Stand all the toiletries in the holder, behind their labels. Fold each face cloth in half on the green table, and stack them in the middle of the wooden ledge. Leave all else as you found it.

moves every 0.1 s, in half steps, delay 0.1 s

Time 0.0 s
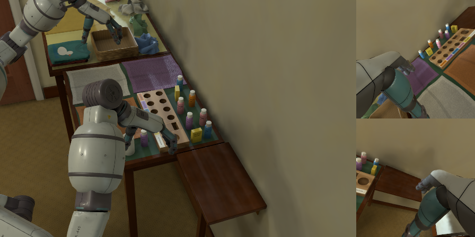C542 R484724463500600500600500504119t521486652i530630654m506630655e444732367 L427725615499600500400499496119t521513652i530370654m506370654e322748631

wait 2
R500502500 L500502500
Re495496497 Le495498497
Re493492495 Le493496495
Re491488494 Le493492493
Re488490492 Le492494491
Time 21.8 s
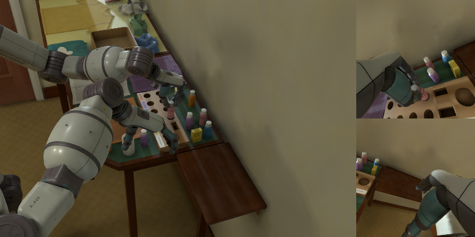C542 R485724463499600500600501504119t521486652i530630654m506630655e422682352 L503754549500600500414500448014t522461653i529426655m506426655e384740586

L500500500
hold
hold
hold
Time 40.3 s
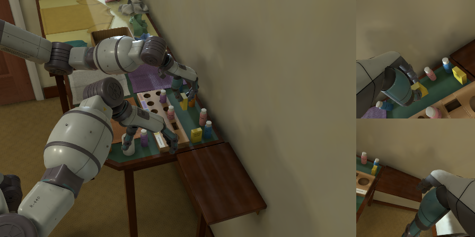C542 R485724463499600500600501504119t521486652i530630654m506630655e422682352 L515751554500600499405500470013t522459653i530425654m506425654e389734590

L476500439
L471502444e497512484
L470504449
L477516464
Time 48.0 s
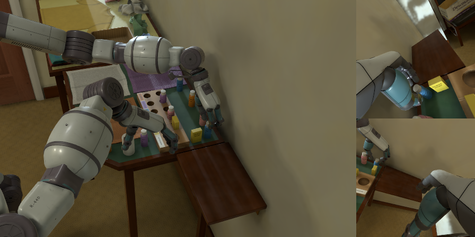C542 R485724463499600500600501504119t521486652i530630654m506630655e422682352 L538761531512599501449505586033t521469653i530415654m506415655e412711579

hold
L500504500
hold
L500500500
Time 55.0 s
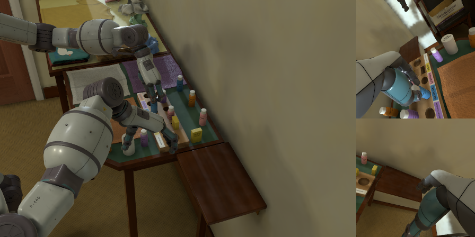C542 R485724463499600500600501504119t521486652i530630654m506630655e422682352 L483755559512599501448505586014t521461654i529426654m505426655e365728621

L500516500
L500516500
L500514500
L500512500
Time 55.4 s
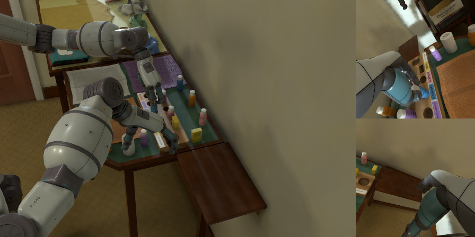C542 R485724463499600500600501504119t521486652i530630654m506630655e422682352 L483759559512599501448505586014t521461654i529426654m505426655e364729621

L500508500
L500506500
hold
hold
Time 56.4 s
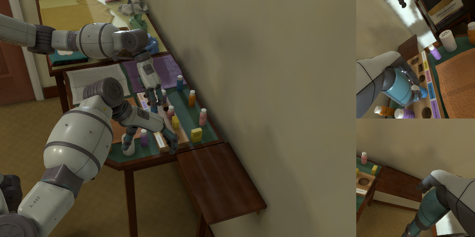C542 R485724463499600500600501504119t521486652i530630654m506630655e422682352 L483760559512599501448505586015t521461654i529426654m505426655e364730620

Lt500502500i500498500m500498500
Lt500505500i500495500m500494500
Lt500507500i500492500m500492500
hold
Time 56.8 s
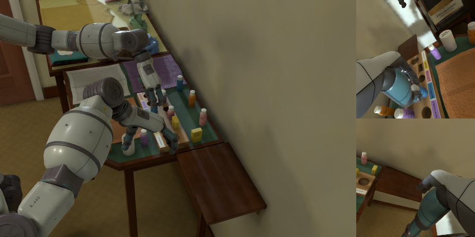C542 R485724463499600500600501504119t521486652i530630654m506630655e422682352 L483760559512599501448505586020t521463654i529423654m505423655e364730620

Lt500503500
hold
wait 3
L500496500
L500490500
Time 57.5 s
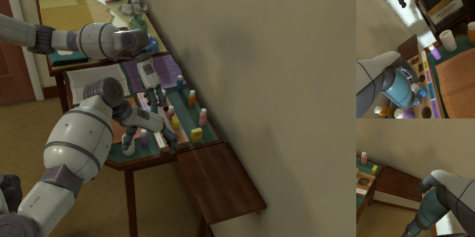C542 R485724463499600500600501504119t521486652i530630654m506630655e422682352 L483760559512599501448505586032t521469654i529416654m505416655e364730620

L500482500
L500474500
L502464500
L508460498
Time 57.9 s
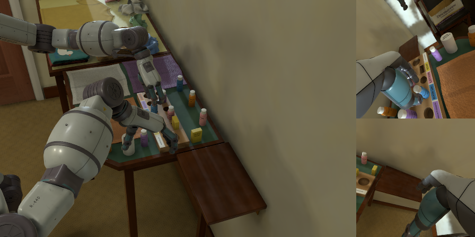C542 R485724463499600500600501504119t521486652i530630654m506630655e422682352 L483756559512599501448505586032t521469654i529416654m505416655e364729621

L528464495
L547474489
L561488486
L566496485
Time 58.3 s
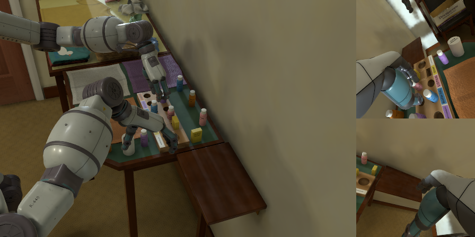C542 R485724463499600500600501504119t521486652i530630654m506630655e422682352 L490750558512599501449505586032t521469654i529416654m505416655e370726620

L567500487
L567500487
L565500488
L566500485
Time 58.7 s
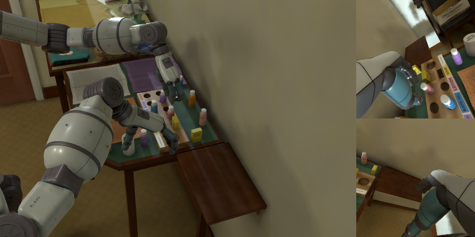C542 R485724463499600500600501504119t521486652i530630654m506630655e422682352 L504750555511599500449505586032t521469654i529416654m505416655e384722611

L567498487502500498500
L566500485
L567500487
L567500487
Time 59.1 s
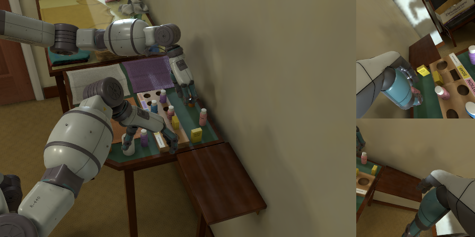C542 R485724463499600500600501504119t521486652i530630654m506630655e422682352 L518750552511599501449505586032t521469654i529416654m505416655e395718603

L567498487
L565502488
L557514489
L545530491
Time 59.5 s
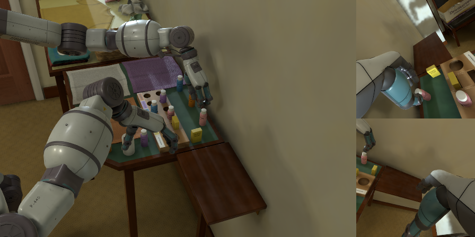C542 R485724463499600500600501504119t521486652i530630654m506630655e422682352 L529750550511599500449505586032t521469654i529416654m505416655e403713596

L528542495
L510546498e502504489
L500542500
L498532502
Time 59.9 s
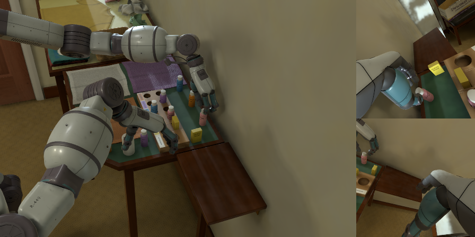C542 R485724463499600500600501504119t521486652i530630654m506630655e422682352 L534759548511599501449505586032t521469654i529416654m505416655e408711590

L500522500
L500514500
hold
hold
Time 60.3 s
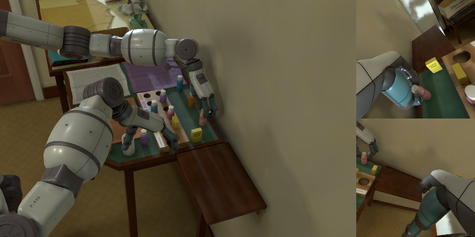C542 R485724463499600500600501504119t521486652i530630654m506630655e422682352 L534762548512599501449505586032t521469654i529416654m505416655e407713589

L500500500
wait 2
Lt501494500i500503500m501504500
Lt501493500i500504500m501505500
Lt500493500i500504500m500505500
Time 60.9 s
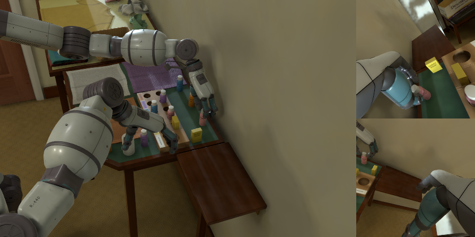C542 R485724463499600500600501504119t521486652i530630654m506630655e422682352 L534762548512599501449505586026t521465654i529418654m506419655e407713589

Lt500495500i500505500m500505500
Li500504500m500504500
Lt500499500i501500500m500501500
Lt500495498i500502499m500502499
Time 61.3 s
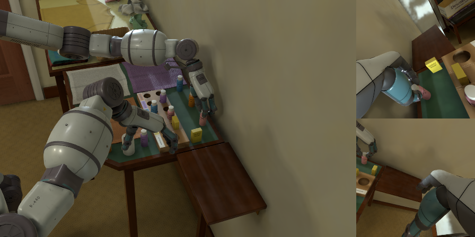C542 R485724463499600500600501504119t521486652i530630654m506630655e422682352 L534762548512599501449505586017t521460654i529423654m506424655e407713589

Lt501491498i500504499m500503499
Lt501491498i500505499
Lt500491498i500506499m500504499
hold
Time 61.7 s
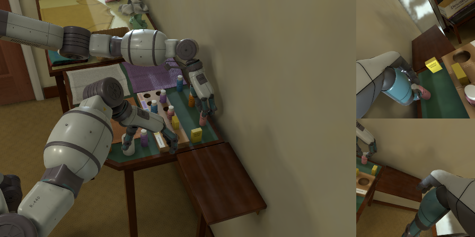C542 R485724463499600500600501504119t521486652i530630654m506630655e422682352 L534762548512599501449505586012t522457653i530424654m506424655e407713589

Lt500494498i500504499m500503499
Lt500498499i500501499m500502499
Lm500501500
L500496500t500499500i499500500
L500490500t500497499
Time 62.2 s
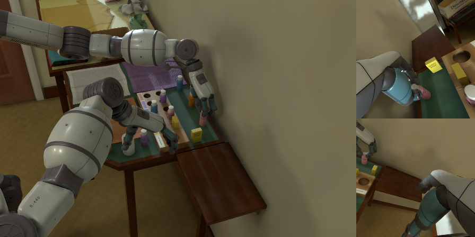C542 R485724463499600500600501504119t521486652i530630654m506630655e422682352 L534762548512599501449505586013t522458653i530424654m506424655e407713589

L500482500i500501500m500502499
L500474500
L500466500t499498500
L500456500
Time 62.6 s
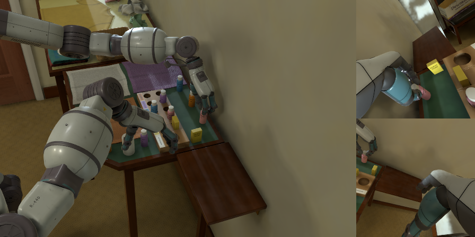C542 R485724463499600500600501504119t521486652i530630654m506630655e422682352 L534758548512599501449505586013t522458653i530424654m505424655e407712590

L500448500t500497499
L500440500
L496434499t500497499
L487430498
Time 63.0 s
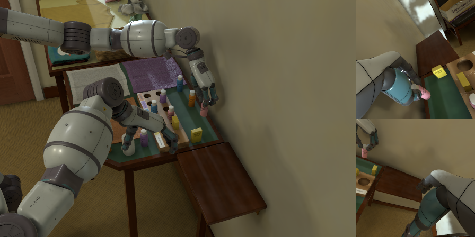C542 R485724463499600500600501504119t521486652i530630654m506630655e422682352 L534748549512599501449505586013t522458653i530424654m505424654e408709592

L467440498t500496499
L446456496i500502499
L430480497m501502499
L424490496i500502500
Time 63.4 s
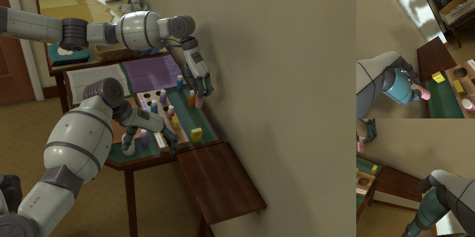C542 R485724463499600500600501504119t521486652i530630654m506630655e422682352 L525736548513599502449505586013t522458653i530424654m506424654e403710600

L420502495t500495499i500502500e446530547
L421502493t500494499i500503500m500503499
L422502495
L422502495498500502500t500496499i500502499m500502499
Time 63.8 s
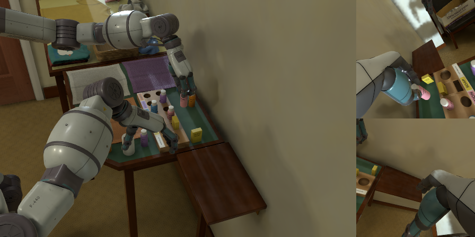C542 R485724463499600500600501504119t521486652i530630654m506630655e422682352 L509736547513599502449505586012t522457653i530425654m506424654e392716608

L420500495t499497499i500501499
L422504495t499498500
L426512496t499499500i499500500m500501500
L434526496
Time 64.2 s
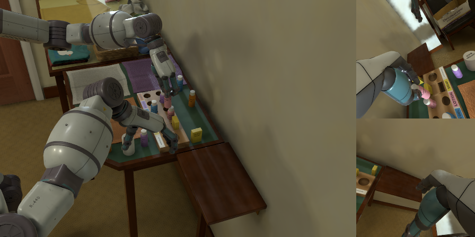C542 R485724463499600500600501504119t521486652i530630654m506630655e422682352 L495737546513599502448505585013t521458653i530425654m506424654e383720614

L457544498
L482556499t500499499
L498556500i501500500
L502550500
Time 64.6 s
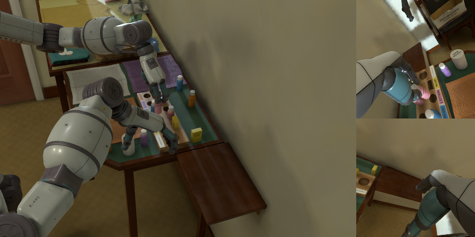C542 R485724463499600500600501504119t521486652i530630654m506630655e422682352 L488747546512599501448505585014t521459653i529424654m506424655e374726616

L502538500
L500530498t500496499i500501500m500502499
L498520500
L500514500
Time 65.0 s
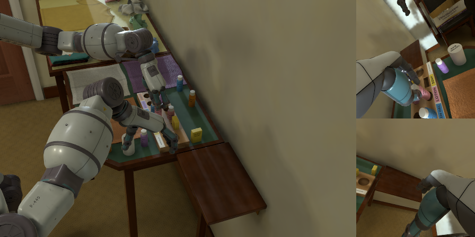C542 R485724463499600500600501504119t521486652i530630654m506630655e422682352 L488753546512599501448505585014t521458653i530424654m506424655e373728615

hold
hold
L500500500
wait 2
L498500498
hold
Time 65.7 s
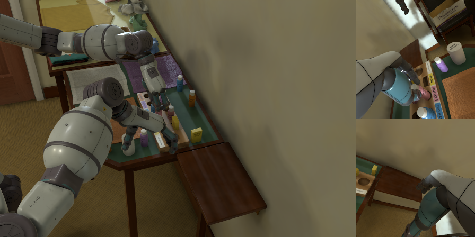C542 R485724463499600500600501504119t521486652i530630654m506630655e422682352 L488754546512599501448505585013t521458653i530424654m506424654e372729615

L498502498
L498502498
hold
L500504500
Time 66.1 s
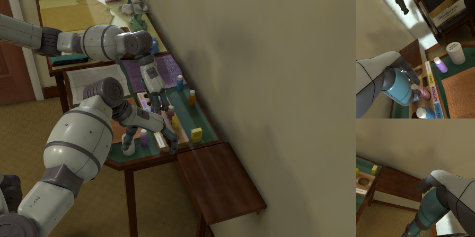C542 R485724463499600500600501504119t521486652i530630654m506630655e422682352 L487754545512599501448505585013t521458653i530424654m506424654e372729615

L500506500
L500510500
L500512500
L500514500
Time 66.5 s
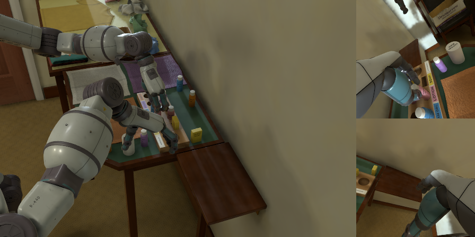C542 R485724463499600500600501504119t521486652i530630654m506630655e422682352 L487755545512599501448505586013t521458653i530424654m506424654e372729615

L500516500
L500516500
L500514498
L500510498
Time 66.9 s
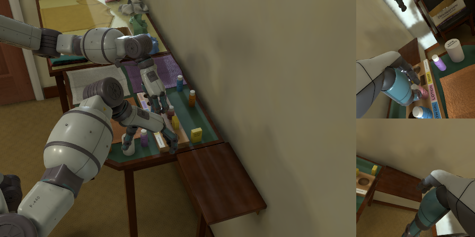C542 R485724463499600500600501504119t521486652i530630654m506630655e422682352 L488758546512599501448505585013t521458653i530424654m506424654e371730614

L500506500
L500504500
L500502500
hold
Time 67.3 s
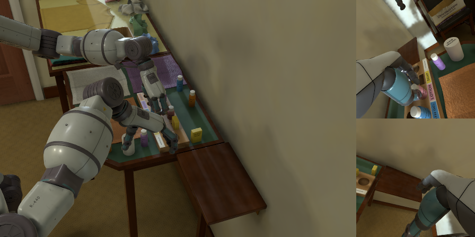C542 R485724463499600500600501504119t521486652i530630654m506630655e422682352 L488760545512599501448505585013t521458653i530424654m506424654e371731614

hold
Lt500498500
Lt500499500m500501500
Lt500501500i500499500m500499500
hold
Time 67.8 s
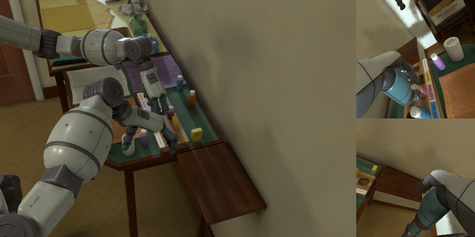C542 R485724463499600500600501504119t521486652i530630654m506630655e422682352 L488760545512599501448505585014t521458653i530424654m506424654e371731614

Lt500501500i500498500m500499500
Lt500501500i500498500m500499500
Lt500503500i500496500m500497500
Lt500506500i500495500m500495500
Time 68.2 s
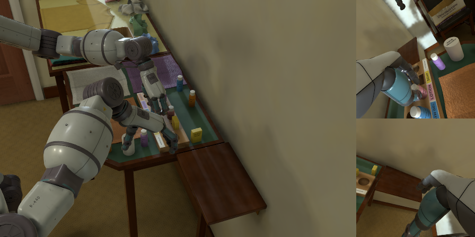C542 R485724463499600500600501504119t521486652i530630654m506630655e422682352 L488760545512599501448505585016t521459653i530422654m506423655e371731614

Li500497500
Lt500504500
Lt500502500
hold
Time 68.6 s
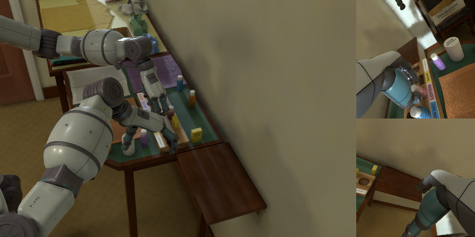C542 R485724463499600500600501504119t521486652i530630654m506630655e422682352 L488760545512599501448505585027t521466653i530418654m506418655e371731614

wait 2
L500496500t500503500i500498500m500498500
L500490500
L500480500
L500474500
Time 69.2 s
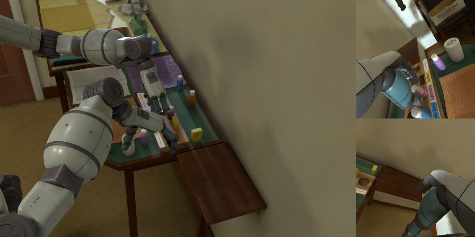C542 R485724463499600500600501504119t521486652i530630654m506630655e422682352 L488758545512599501448505586031t521468653i530416654m506416655e371730614

L502464502
L507460507
L523464522
L537478536
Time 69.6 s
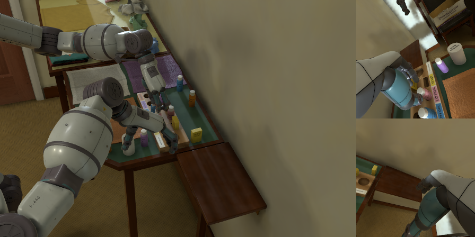C542 R485724463499600500600501504119t521486652i530630654m506630655e422682352 L489752546512599501448505585032t521469653i530416654m506416655e373728615

L549490546
L554496547
L554498549
L554500549
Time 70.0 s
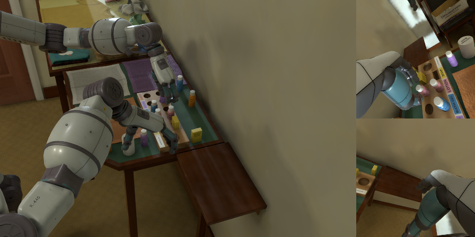C542 R485724463499600500600501504119t521486652i530630654m506630655e422682352 L498750555511599501449505586032t521469653i530416654m506416655e378724615

L554500549
L552500547
L552500549
L552500549
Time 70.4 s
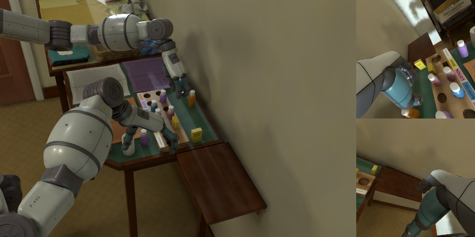C542 R485724463499600500600501504119t521486652i530630654m506630655e422682352 L509750564511599501449505586032t521469653i530416654m506416655e385720613

L554498549
L552500547
L547512544
L539528535
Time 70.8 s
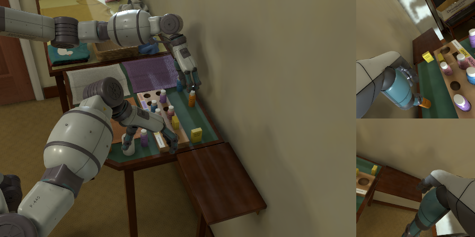C542 R485724463499600500600501504119t521486652i530630654m506630655e422682352 L520750575511599500449506586032t521469653i530416654m506416655e394713608

L525542522
L510544510
L500542502
L498534500
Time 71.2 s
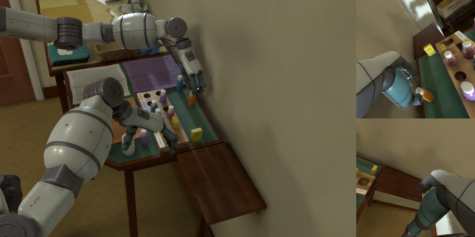C542 R485724463499600500600501504119t521486652i530630654m506630655e422682352 L524759578511599500449505586032t521469653i530416654m506416655e396713605

L500522500
L500516500
hold
hold
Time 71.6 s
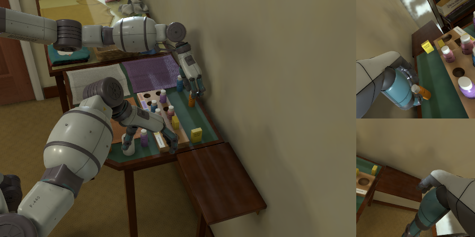C542 R485724463499600500600501504119t521486652i530630654m506630655e422682352 L524762578511599501449505586032t521469653i530416654m506416655e396714605

hold
Lt501498500i500501500m500502500
Lt501494500i500504500m500505500
Lm500505500
Li500504500m500506500
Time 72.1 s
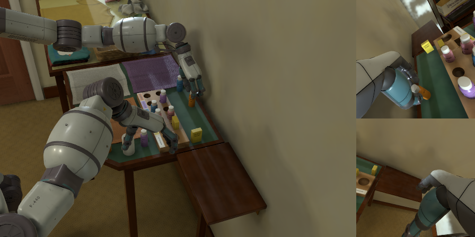C542 R485724463499600500600501504119t521486652i530630654m506630655e422682352 L524762578512599501449505586026t522465653i530418654m506419655e396714605

Lt500496500i500504500m500505500
Li500504500m500503500
Lt499500500i499500500
Lt500496499i499503499m500502499
